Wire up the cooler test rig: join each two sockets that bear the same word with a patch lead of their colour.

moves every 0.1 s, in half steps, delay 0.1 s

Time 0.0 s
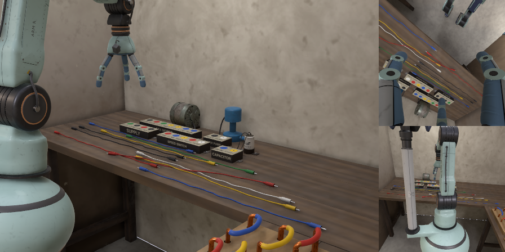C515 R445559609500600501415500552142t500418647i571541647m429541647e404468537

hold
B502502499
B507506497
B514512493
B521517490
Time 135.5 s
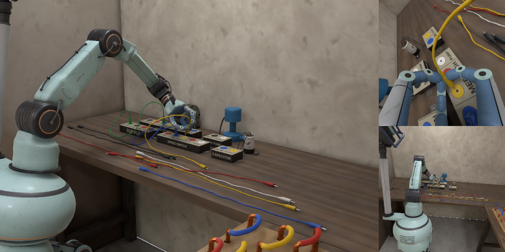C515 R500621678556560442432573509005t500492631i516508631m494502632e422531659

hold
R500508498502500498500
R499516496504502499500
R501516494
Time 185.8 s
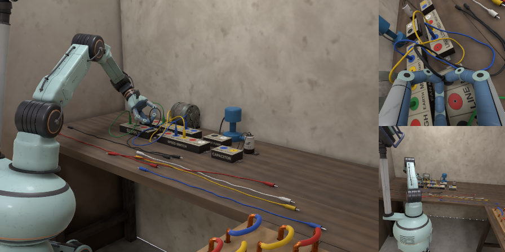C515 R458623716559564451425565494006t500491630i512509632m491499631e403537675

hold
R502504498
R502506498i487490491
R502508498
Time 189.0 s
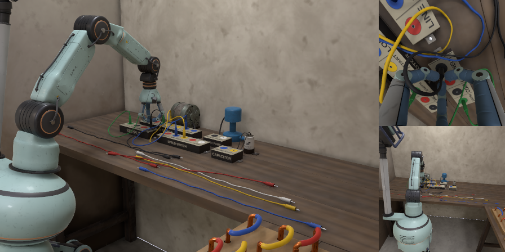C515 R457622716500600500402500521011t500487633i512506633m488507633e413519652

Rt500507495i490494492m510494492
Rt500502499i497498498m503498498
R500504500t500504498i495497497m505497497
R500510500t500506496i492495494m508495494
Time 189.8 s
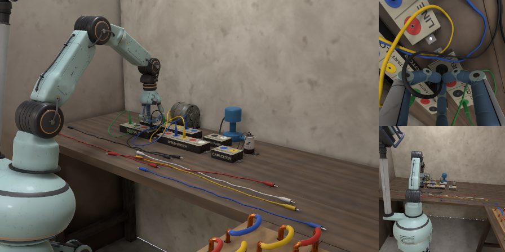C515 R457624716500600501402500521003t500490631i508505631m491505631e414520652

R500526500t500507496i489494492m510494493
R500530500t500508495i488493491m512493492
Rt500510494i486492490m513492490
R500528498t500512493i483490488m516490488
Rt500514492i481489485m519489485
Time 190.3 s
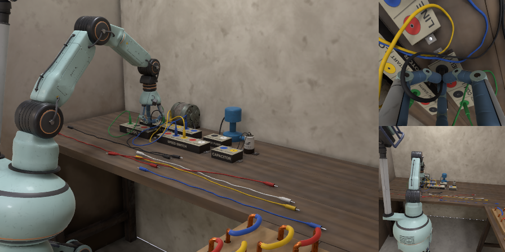C515 R457624716501600501402500521004t500490630i509506630m491506630e414520653

Rt500514491i480488484m519488484
R500526500
R500516500
R500506500
R500500498
R500496498t500513491i482489485m517490485
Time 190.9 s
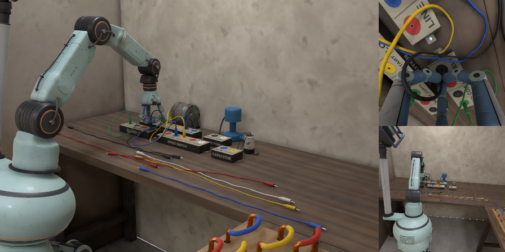C515 R457624716500600500402500521004t500490631i508505631m491505631e414520652

Rt500511492i484491487m515491487
R500498500t500509494i487492490m513493490
Rt500507496i490494493m510494493
Rt500506497i492495495m508495495
Rt500505497i493496495m507496495
Rt500499498i499499497m501499497
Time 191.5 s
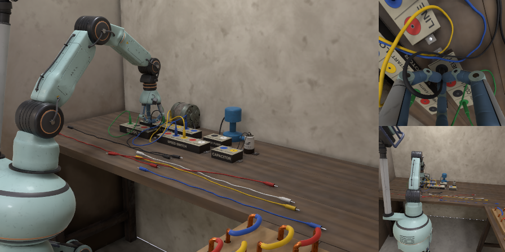C515 R457624716500600500402500521003t500491632i508505632m491505632e414520652

Rt500489501i509505499m492505499
Rt500483502i515509501m485509501
Rt500484502i515509501m485508501
Ri509505501m491505501
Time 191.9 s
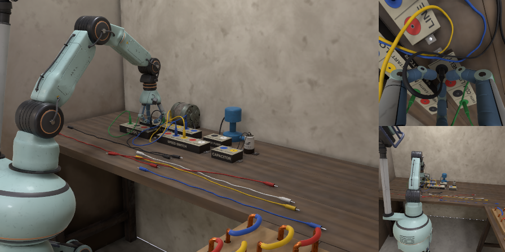C515 R457624716500600500402500521027t500477634i518510632m482511632e414520652

Rt500497499
hold
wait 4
R500498500
R500492500
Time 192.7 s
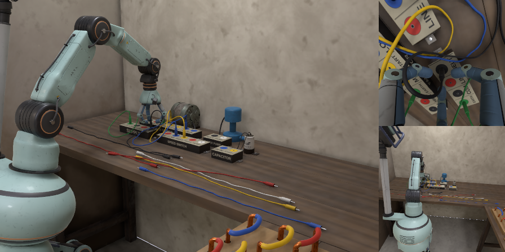C515 R457624716500600500402500521039t500472633i524514632m476514632e414520652

R500484500
R500470500
R500458500
R497448495
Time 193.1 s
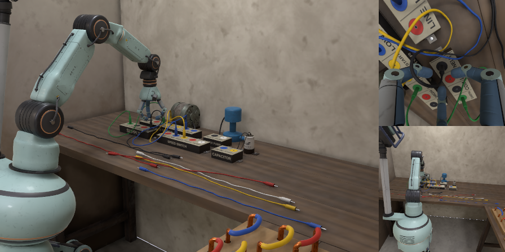C515 R457618716500600500402500521039t500472633i524514632m476514632e413518651

R495442493
R491438491
R489442488
R486450486
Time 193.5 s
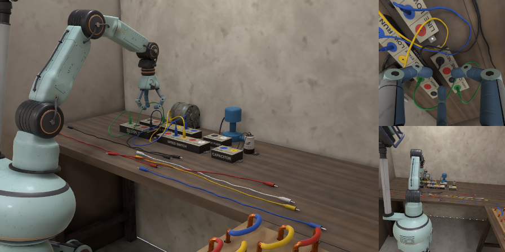C515 R456606714500600500402500521039t500472633i524514632m476514632e410514647

R486458484
R488472486
R491486491
R496496497
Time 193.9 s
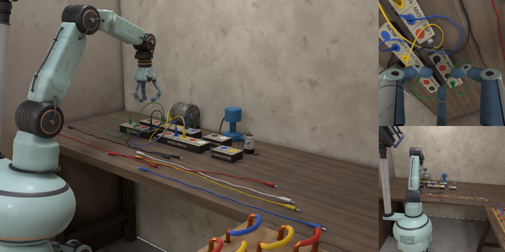C515 R453598711500600501402500521039t500472633i524514632m476514632e406510642

hold
hold
hold
R504500472500506500500t500494503i510506509m490506509
R510502443500514502500t500486511i519511514m481511514
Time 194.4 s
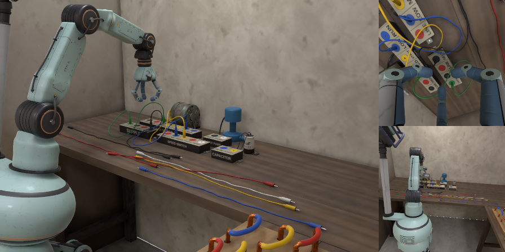C515 R453598711500600500402500521039t500472633i524514632m476514632e406510642

R513500421497532504500t500472513i525514511m475514511
R515500409495552503500t500465509i530517505m471517505
R515502405495566503500t500463503i530517501m470517501
R515502405495572505500t500474500m479512500
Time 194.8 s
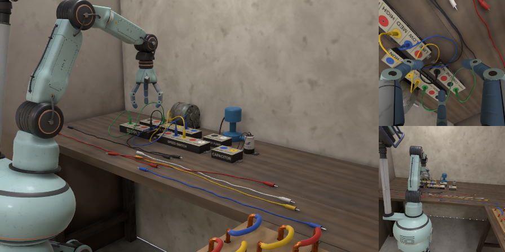C515 R455598695498600499410499544099t500444647i550529647m450529647e403505633

R515502407495574505500t500487499
R514502413493574505500t500496499
R514504415494574503500
R513508417494574503500
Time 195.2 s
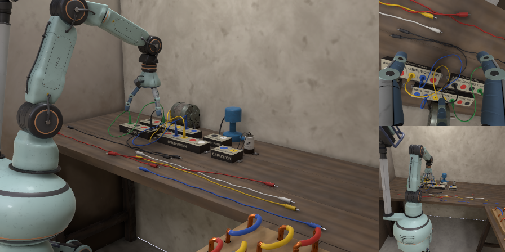C515 R459598675493600499448498585142t500418647i571541646m429541647e400502625

R513514417494576503500
R515524419494574503500
R515542421492574503500
R512556429492570503500
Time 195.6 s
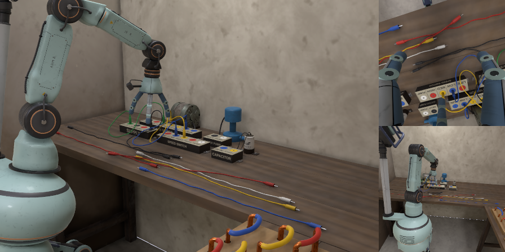C515 R462602656490600500503501600142t500417646i571541646m429541647e398500621

R510566443494562503500
R506568458496548501500
R504560474496528499500
R502546488498512500500
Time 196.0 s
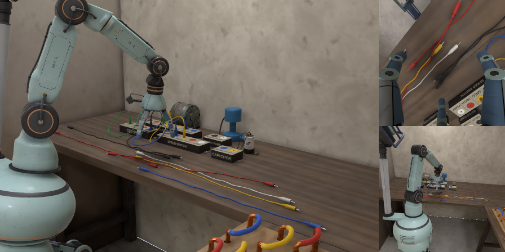C515 R464615643488599501548505588142t500417646i571541646m429541647e404502622

R501526494
hold
hold
R500500502
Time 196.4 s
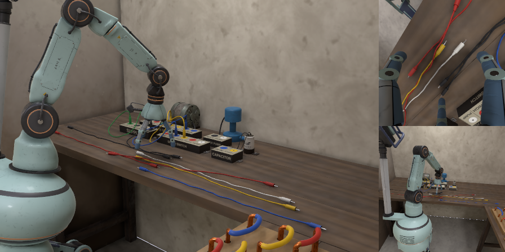C515 R464622642488599501552506585142t500417646i571541646m429541647e408503623

hold
hold
hold
R504516501
R506534501
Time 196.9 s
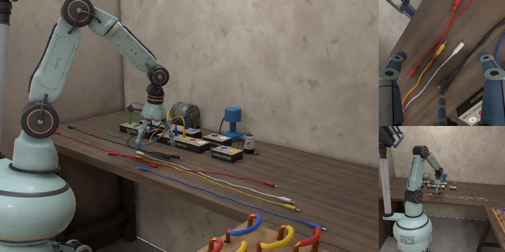C515 R464622642488599501552506585142t500417646i571541646m429541647e408503623

R506542501
R504540499
R502532498
R500522500
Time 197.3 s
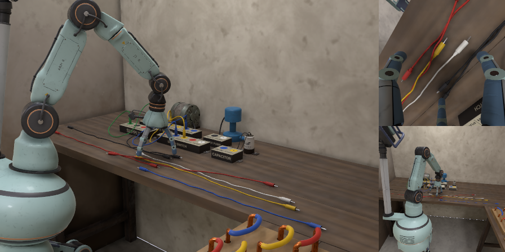C515 R465630642488599501552506585142t500417646i571541646m429541647e414506625

R503514506
R504506513
R506502517
R507500519
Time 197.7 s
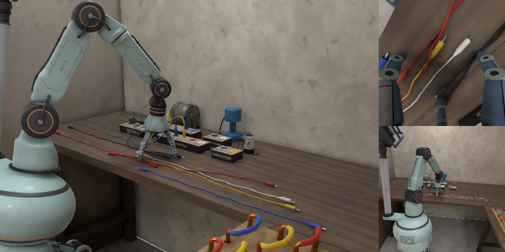C515 R466633643488599501552506585142t500417646i571541646m429541647e416508626

R511500520
R512500518
R507498511
R501494504
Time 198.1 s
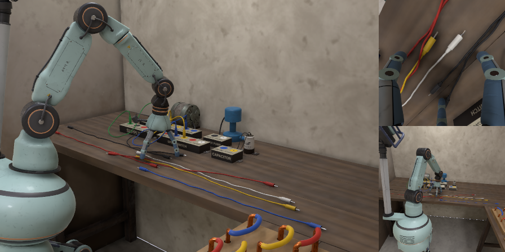C515 R468633647488599500552506585142t500417646i571541646m429541647e418509627

R498482498
R497470495
R497460494
R497456492
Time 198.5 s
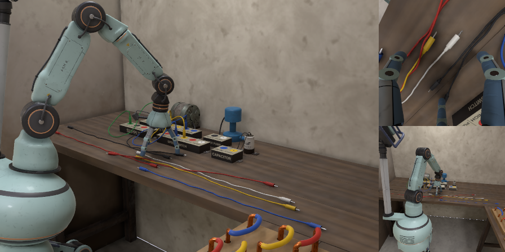C515 R468630647488599501552506585142t500417646i571541646m429541647e415508626

R499464494
R500474498
hold
R500496500
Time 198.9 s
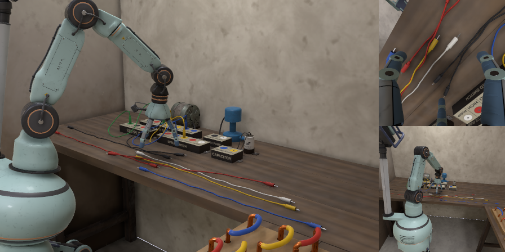C515 R468622646488599501552506585142t500417646i571541646m429541647e411505624

hold
hold
hold
R508476503498500500500t500513500i489494500m511494500
R518450504498498498500
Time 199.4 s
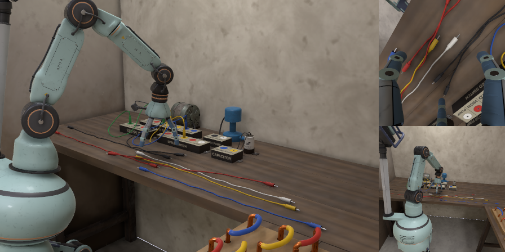C515 R468621646488599500552506585142t500418646i571541646m429541647e410505624

R529434506499494494500t500511500i490495500m509495499
R541428510497490490500t500507500i490495500m509495499
R559442514496488485500t500505500i490494500m510494500
R572470518496486483500t500505500i490494500m510494500
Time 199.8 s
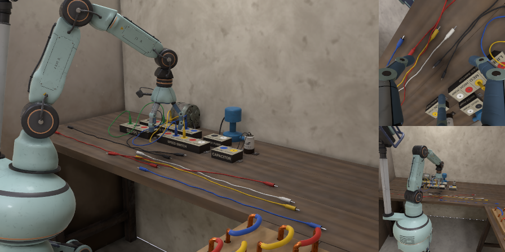C515 R476606648494600498548504588114t500434647i556533647m444532647e407503623

R574514518496484483500t500506500i490494500m511494500
R561554514498484484500t500507500i490494500m510494500
R543570510500486486500t500508500i490494500m510494500
R529572506499490490500t500509500i490494495m510494495
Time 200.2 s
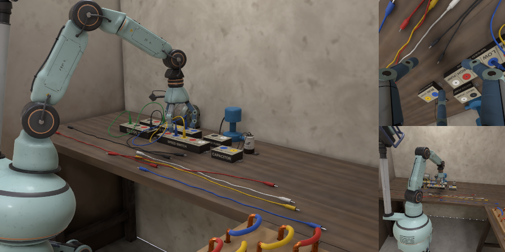C515 R491611652506600496538501593090t500441647i543525647m457525647e414507626

R518560504499494494500t500509500i490494491m510494491
R512544504t500509500i489493487m512493487
R506522501t500511495i490494490m510494490
R500508500t500512492i490495495m510495495
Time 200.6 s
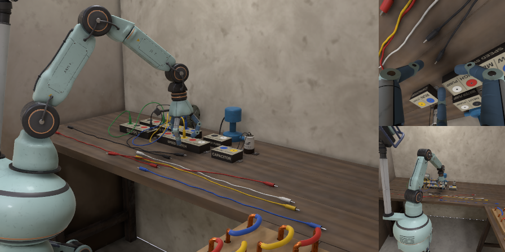C515 R494623653509599496534501594060t500453646i529517636m471516636e421511629

Rt500512489i491495499m508495499
R500500500t500513491i495497500m505497500
Ri497498500m503498500
Rt500507497
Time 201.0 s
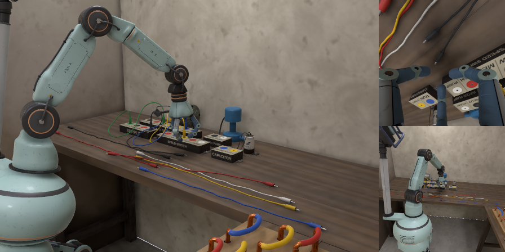C515 R494623652510599496534500594035t500470634i520512633m480512633e421512629

Rt500505499
Rt500505500
Rt500497501i498499499m502499499
R498504500t500502500i500500499m501500500
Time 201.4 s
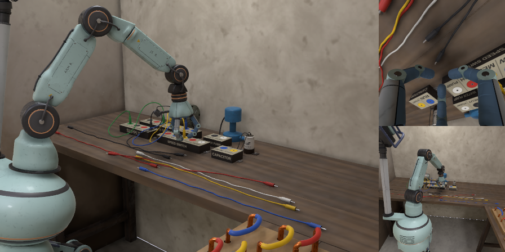C515 R494623652510599496534500594029t500477633i519511633m481511633e421512629

R486526498
R474550496m499500500
R472560496
R476560495
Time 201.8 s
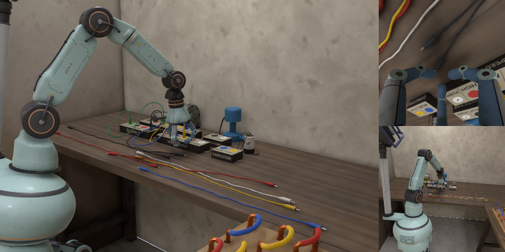C515 R491630652510599496534500594028t500478633i519511632m481511633e422512630

R486550496
R494536499
R498516502
R500506500i500500501
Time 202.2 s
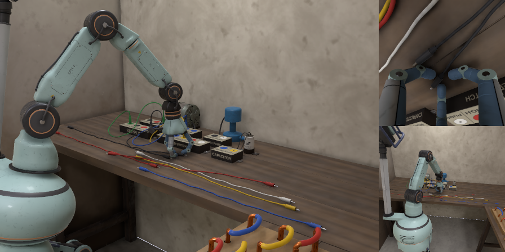C515 R488640651510599496534500594028t500478633i519511631m481511632e425515632

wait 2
Ri501500503
hold
R500504500500500498500
Ri502501503
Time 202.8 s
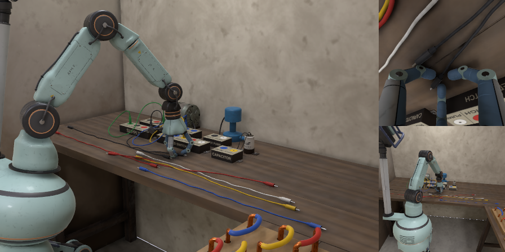C515 R488639652510599496534500594027t500478633i518510631m481511632e425515632

Ri502501504
Rt500505500i498499503m504498500
Ri497498502
Rt500505500i496498501m504498500
Rt500504500i496498501m504498500
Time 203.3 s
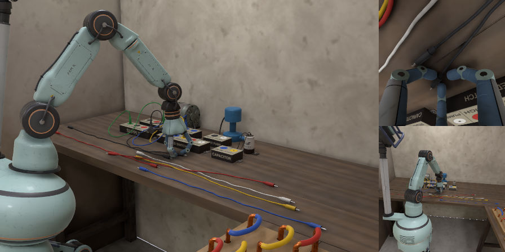C515 R488639652510599497534499594021t500482633i516509632m483509633e425515632

Rt500504500i497498501m504498500
Rt500498500i497498501m500501500
Rt500500499i499499499m503498498
Rt500505497i494496496m508495495
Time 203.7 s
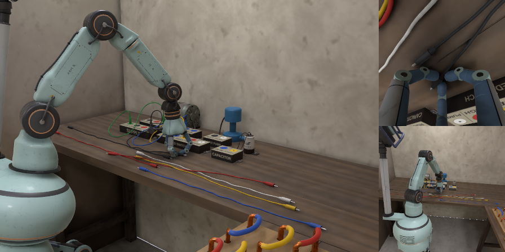C515 R488639652511599497534499594015t500485633i512507632m486509633e425515632

Rt500510495i490494493m512492492
Rt500510495i490494493m511493492
Rm509493493
hold
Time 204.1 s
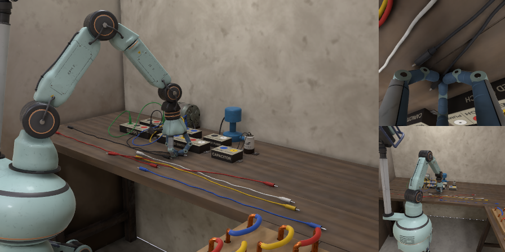C515 R488640651511599496534500594007t500486631i507506629m492508630e425515632

hold
hold
hold
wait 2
R500496500
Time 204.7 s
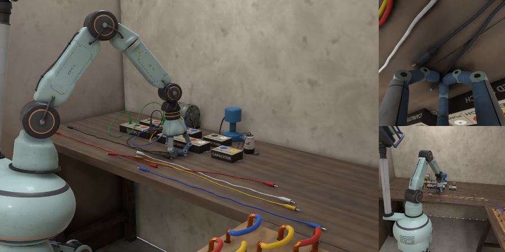C515 R488640651510599496534500594007t500486631i507507629m493508630e425515632

R500490500
R500484500
R500482500
R502480500
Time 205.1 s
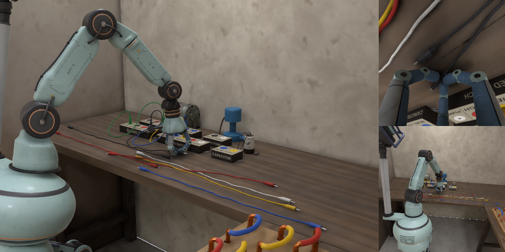C515 R488637651510599496534500594007t500486632i507507629m493508630e424514631

R502478500
R500480500
R500484500
hold
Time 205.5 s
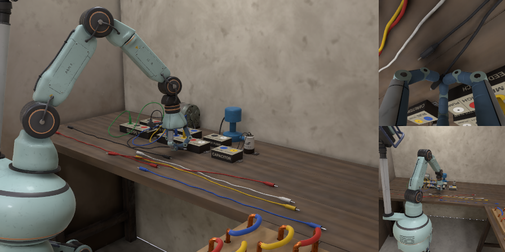C515 R488633651511599496534500594007t500486632i507507629m493508630e422512630

R500498500
hold
hold
R502480502
R503456505
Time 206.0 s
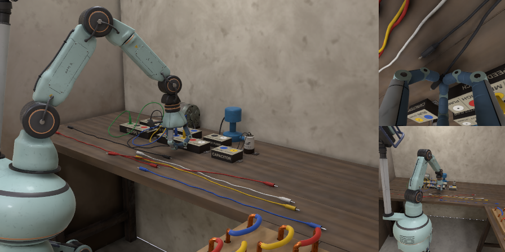C515 R488632651510599496534500594007t500486632i507507629m493508630e421512630

R507434509504506503500
R509424509507514507500
R513410512513522512500
R516406516518530515500
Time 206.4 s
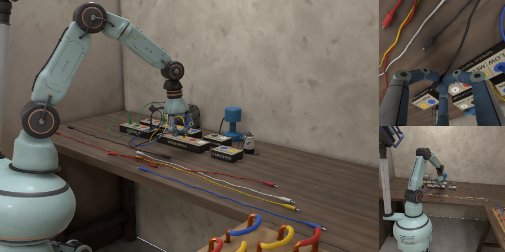C515 R490617653507600499541498591007t500486632i507507629m493508630e417509628

R524412530524536517500
R537426541526538520500
R549446555529538522500
R557468568533536523500
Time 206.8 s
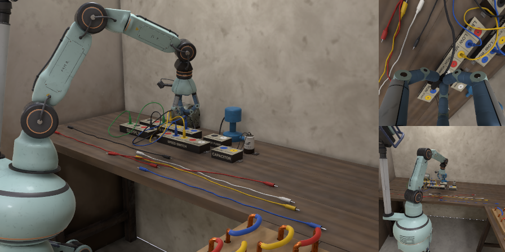C515 R496599661496598517565490576007t500486632i507507629m493508630e418509625

R561488573535534523500
R564498577539534524500
R564504575539530522500
R564508575541528522500
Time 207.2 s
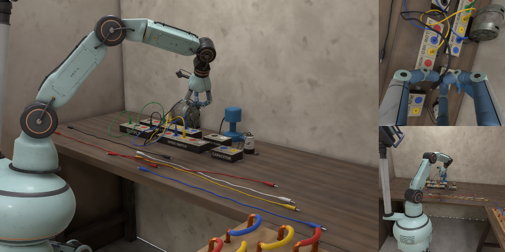C515 R508595678486589544583486554007t500486632i507507629m493508630e433519627

R561522573542524520500
R557540570540520518500
R545564555536516515500
R531582539531514512500
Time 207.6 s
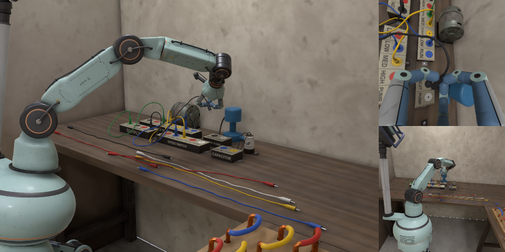C515 R521601694483570569592487536007t500486632i507507629m493508630e448535629

R518582519519508507500
R507576507510504503500
R502562502
R500544500502502500500t500509494i494493495m505492495
